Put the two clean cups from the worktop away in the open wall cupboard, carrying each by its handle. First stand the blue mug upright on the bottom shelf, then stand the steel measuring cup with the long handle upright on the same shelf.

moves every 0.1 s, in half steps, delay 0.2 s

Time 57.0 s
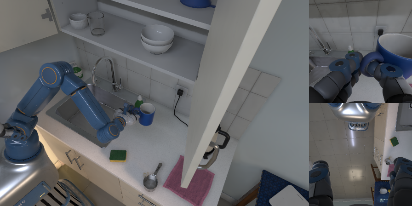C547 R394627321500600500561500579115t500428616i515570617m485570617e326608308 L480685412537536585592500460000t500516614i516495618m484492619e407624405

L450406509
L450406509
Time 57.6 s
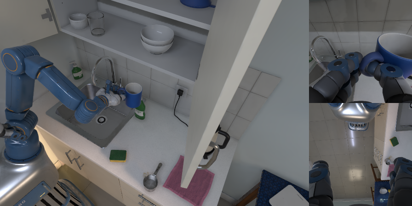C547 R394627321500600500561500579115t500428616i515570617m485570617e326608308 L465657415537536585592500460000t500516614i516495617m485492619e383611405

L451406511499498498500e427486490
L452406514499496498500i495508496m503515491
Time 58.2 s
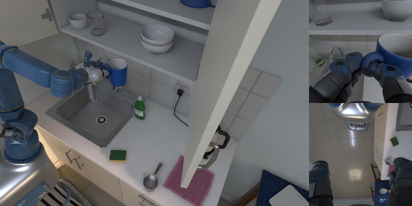C547 R394627321500600500561500579115t500428616i515570617m485570617e326608308 L449627420535536586592501462000t500516614i516495618m485492619e360607403

L469426553502490499500
L478442554502490499500
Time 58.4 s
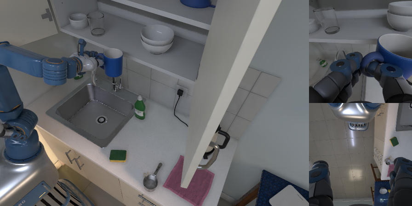C547 R394627321500600500561500579115t500428616i515570617m485570617e326608308 L445618424533537587593500464000t500516615i516495618m485492619e355607402

L487458548501492497500
L494474539501494497500
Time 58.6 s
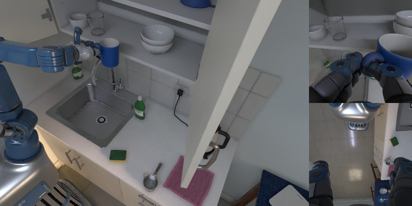C547 R394627321500600500561500579115t500428616i515570617m485570617e326608308 L441610430530536588595501467000t500516615i516495618m485492619e353607402

L496484527499496498500
L498492511
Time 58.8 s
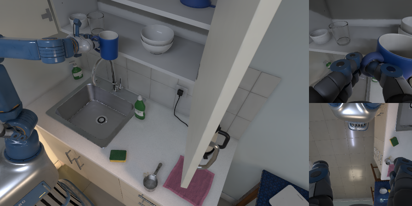C547 R394627321500600500561500579115t500428616i515570617m485570617e326608308 L440606436527536589596501470000t500516615i516495618m485492619e352607402

L499496503
hold
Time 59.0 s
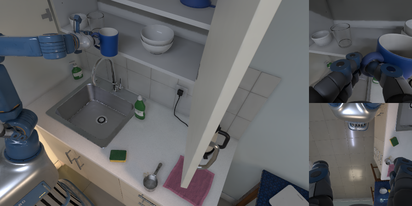C547 R394627321500600500561500579115t500428616i515570617m485570617e326608308 L440605437527536589596500471000t500516615i516495618m485492619e352607403

hold
L497498499501498497500
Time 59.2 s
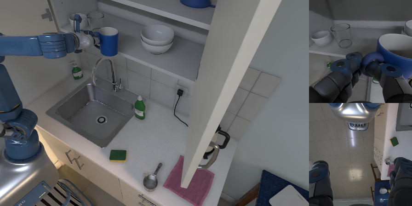C547 R394627321500600500561500579115t500428616i515570617m485570617e326608308 L440605437527536589596500471000t500516615i516495618m485492619e353607403

L500498500
L507500512501500497500i494508494m504515490
L515500526
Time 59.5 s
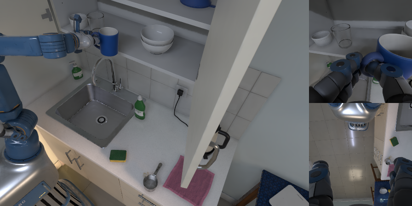C547 R394627321500600500561500579115t500428616i515570617m485570617e326608308 L440605437526536590596500472000t500516615i516495618m485492619e353607403

L522502541501500497500
L529502553503500497500
